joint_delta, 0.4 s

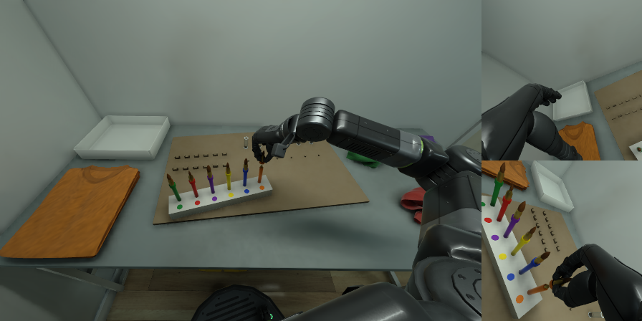R joints 69 64 -60 125 64 -69 27, 445 -212 982, 9 -5 -99, 85 52 5, 5, tips 15 35 124, 24 54 126, 6 56 125, -10 42 56, -22 42 51. L joints 121 17 -52 59 63 -115 33, 525 152 1371, 0 0 -100, -100 0 0, 96, tips 15 12 123, 21 -106 124, 4 -106 125, -13 -107 122, -28 -104 102. Torso joints 285. Base. Head -17 44. Camera 94 -25 1376, 66 -21 -72, -29 -96 1

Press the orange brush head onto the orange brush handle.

R475516499508486537506495t499511496i499494498m500495498r500501499l500500500 L500500500499500500500500 B500500500
